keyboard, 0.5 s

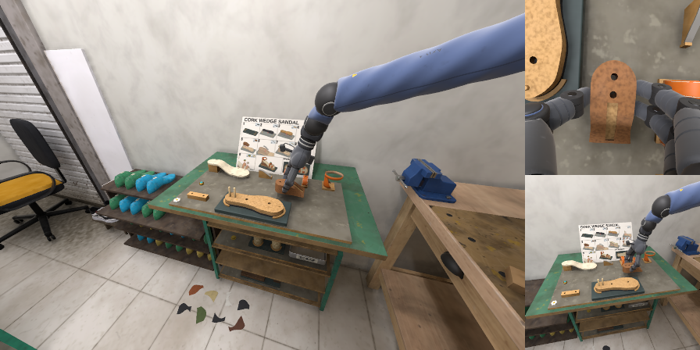R 101 395 613, -29 95 9, 27 0 96, 49, tips 0 -36 176, 15 36 178, -15 35 178. Base. Head -9 30. Camera 474, 0 50 87, 100 0 0

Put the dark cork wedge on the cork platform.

> a62 r70 s19 x15
